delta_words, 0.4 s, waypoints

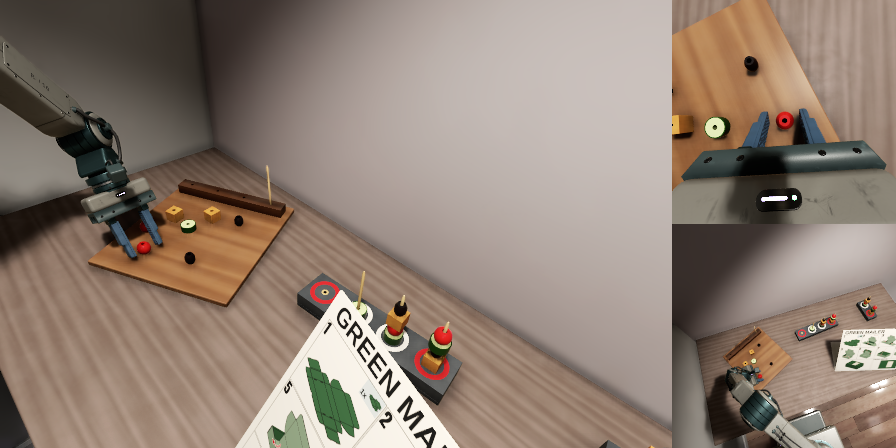R -342 516 568, 39 87 -31, -63 0 -78, 43. Base. Camera 547, 5 61 79, 100 -8 0

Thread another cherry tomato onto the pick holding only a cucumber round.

R right 0 tipaway 0 close 17 B500500500
